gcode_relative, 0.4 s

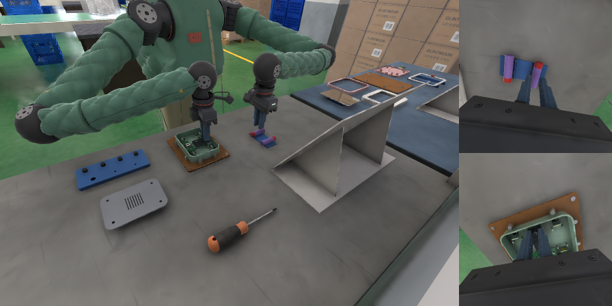R 551 -313 44, 0 0 -100, 96 -29 0, 12. L 634 -121 52, 0 0 -100, -98 18 0, 17. Camera 1042 -679 473, -54 54 -64, 69 72 3

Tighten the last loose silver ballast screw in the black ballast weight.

T1 G91 G1 X-0.8 Y0.4 Z5.5 A0.1 B-0.1 C36.0 S12.3
